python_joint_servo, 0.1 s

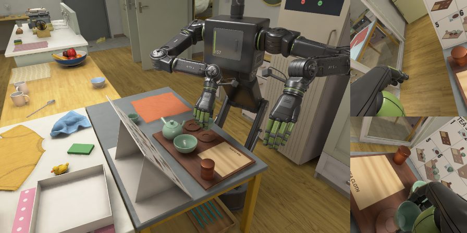R joints 75 6 -96 105 37 -86 91, 411 100 861, -1 2 -100, 98 21 -1, 48, tips 15 15 124, 20 78 125, 4 79 125, -12 72 122, -27 74 109. L joints 73 78 -68 105 71 -63 30, 498 405 977, 0 -1 -100, -100 -1 0, 96, tips 15 12 123, 21 -104 125, 4 -106 126, -12 -107 122, -28 -104 102. Torso joints 404. Base. Camera 1184 562 1444, -65 -55 -52, -63 78 -3
right.servo_j([1.306, 0.108, -1.668, 1.841, 0.641, -1.498, 1.592])
right.gripper.move(0.048)
right.move_thumb(0.015, 0.015, 0.124)
right.move_index(0.020, 0.078, 0.125)
right.move_middle(0.004, 0.079, 0.125)
right.move_ring(-0.012, 0.072, 0.122)
right.move_little(-0.027, 0.074, 0.109)
left.servo_j([1.277, 1.369, -1.194, 1.833, 1.234, -1.096, 0.523])
left.gripper.move(0.096)
left.move_thumb(0.015, 0.012, 0.123)
left.move_index(0.021, -0.104, 0.125)
left.move_middle(0.004, -0.106, 0.126)
left.move_ring(-0.012, -0.107, 0.122)
left.move_little(-0.028, -0.104, 0.102)
torso.move(0.404)
base.move(0.000, 0.000, 0.000)

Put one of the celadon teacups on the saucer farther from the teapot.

right.servo_j([1.301, 0.108, -1.685, 1.850, 0.606, -1.502, 1.608])
right.gripper.move(0.033)
right.move_thumb(0.015, 0.036, 0.120)
right.move_index(0.020, 0.069, 0.124)
right.move_middle(0.004, 0.069, 0.123)
right.move_ring(-0.012, 0.070, 0.121)
left.move_index(0.021, -0.106, 0.125)
left.move_ring(-0.012, -0.106, 0.122)
